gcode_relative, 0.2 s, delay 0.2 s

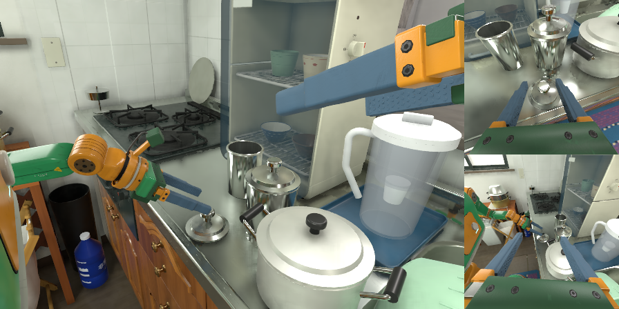R 356 -134 1210, 17 90 -41, 97 -23 -10, 80. L 406 177 929, 79 -21 -58, -25 -97 0, 58. Camera 159 -257 1265, 55 72 -42, 80 -59 2

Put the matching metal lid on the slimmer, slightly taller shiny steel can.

T1 G91 G1 X0.2 Y-0.4 Z-0.1
T2 G91 G1 X4.1 Y-1.5 Z-9.6
